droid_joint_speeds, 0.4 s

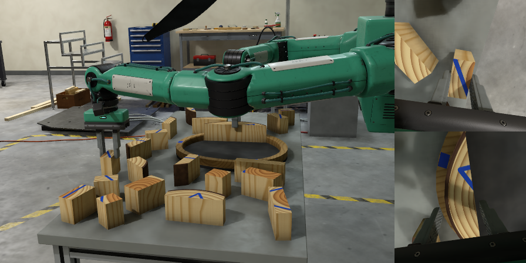R joints 84 32 -87 110 -95 91 -107, 526 -91 65, 0 0 -100, -7 100 0, 60. L joints 84 26 -78 45 79 -93 -65, 798 315 67, -1 1 -100, 99 12 0, 29. Torso joints 574. Camera 243 1321 441, 28 -92 -27, -96 -28 -3

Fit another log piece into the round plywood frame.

[0.09, 0.18, 0.10, -0.29, 0.11, 0.10, 0.17, 0.45, 0.11, 0.06, 0.15, 0.44, 0.11, -0.38, 1.02, 1.00, 0.001]
